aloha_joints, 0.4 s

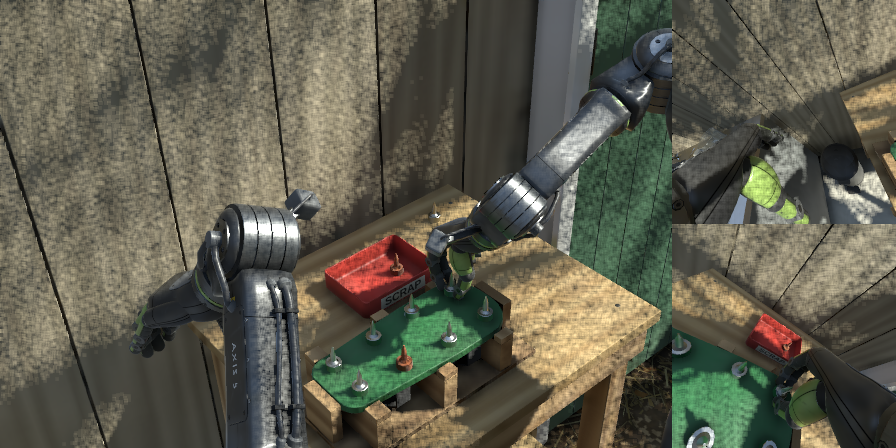R joints 119 43 -119 124 -113 83 -70, 451 -201 86, -1 0 -100, 88 -48 -1, 14, tips 15 33 123, 23 62 124, 6 62 123, -10 40 61, -21 40 55. L joints 91 39 -54 93 63 -102 42, 549 204 258, 0 0 -100, -100 0 0, 96, tips 15 12 123, 21 -106 124, 4 -106 125, -13 -107 122, -28 -104 102. Torso joints 348. Base. Camera 32 691 918, 46 -67 -59, -85 -53 -6
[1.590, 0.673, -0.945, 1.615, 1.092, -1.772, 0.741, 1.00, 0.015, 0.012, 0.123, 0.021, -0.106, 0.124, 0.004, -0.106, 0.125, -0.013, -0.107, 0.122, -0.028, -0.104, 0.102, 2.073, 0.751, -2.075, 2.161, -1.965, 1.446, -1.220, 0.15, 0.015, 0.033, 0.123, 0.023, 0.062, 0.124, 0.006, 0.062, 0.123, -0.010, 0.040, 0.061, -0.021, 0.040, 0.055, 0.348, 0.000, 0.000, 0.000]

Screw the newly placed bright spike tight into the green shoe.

[1.591, 0.671, -0.945, 1.614, 1.092, -1.773, 0.742, 1.00, 0.015, 0.012, 0.123, 0.021, -0.106, 0.124, 0.004, -0.106, 0.125, -0.013, -0.107, 0.122, -0.028, -0.104, 0.102, 1.989, 0.527, -2.018, 1.901, -1.659, 1.790, -0.628, 0.00, 0.018, 0.054, 0.115, 0.022, 0.052, 0.121, 0.006, 0.053, 0.120, -0.010, 0.041, 0.057, -0.021, 0.041, 0.051, 0.348, 0.000, 0.000, 0.000]
